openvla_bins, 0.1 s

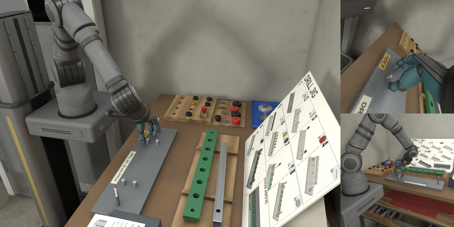R -73 77 892, 4 88 48, 46 -44 77, 41, tips 13 12 105, 20 66 105, 5 66 105. Base. Camera 534, -4 -88 -48

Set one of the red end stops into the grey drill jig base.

132 116 125 128 134 131 128 128 128 128 128 128 128 128 128 128 128 128 128
